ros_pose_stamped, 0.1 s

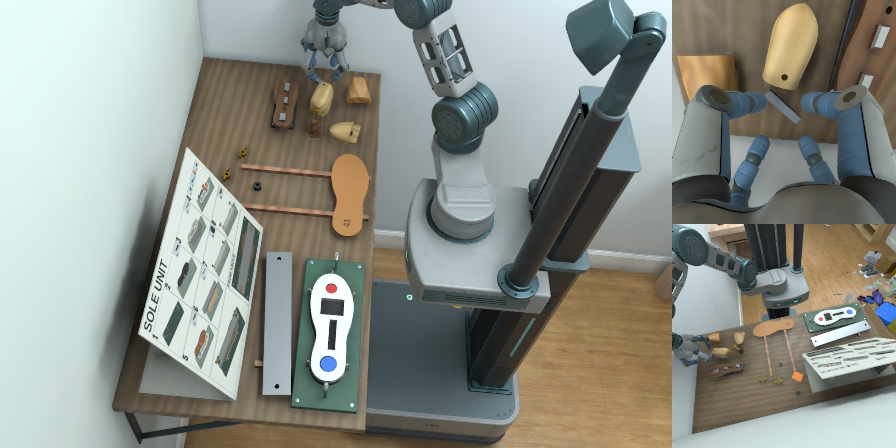R 410 -449 68, 0 0 -100, 78 -62 0, 59, tips 0 -39 158, 39 0 158, 0 39 158, -39 0 158. Base. Camera 364 986 1357, -1 -58 -81, -100 -7 7
pose: {position: {x: 0.4104, y: -0.4493, z: 0.0677}, orientation: {x: -0.901, y: -0.434, z: 0.000, w: 0.002}}
gripper: {position: 0.0593}
thumb: {thumb_x: 0.0000, thumb_y: -0.0392, thumb_z: 0.1576}
index: {index_x: 0.0390, index_y: 0.0000, index_z: 0.1576}
middle: {middle_x: 0.0000, middle_y: 0.0391, middle_z: 0.1576}
ring: {ring_x: -0.0389, ring_y: 0.0000, ring_z: 0.1578}
base: {forward: 0.0000, left: 0.0000, turn_left: 0.000}

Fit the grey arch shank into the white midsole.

pose: {position: {x: 0.4101, y: -0.4522, z: 0.0496}, orientation: {x: -0.901, y: -0.434, z: 0.000, w: 0.001}}
gripper: {position: 0.0592}
thumb: {thumb_x: 0.0000, thumb_y: -0.0393, thumb_z: 0.1576}
index: {index_x: 0.0397, index_y: 0.0000, index_z: 0.1575}
middle: {middle_x: 0.0000, middle_y: 0.0394, middle_z: 0.1575}
ring: {ring_x: -0.0388, ring_y: 0.0000, ring_z: 0.1577}
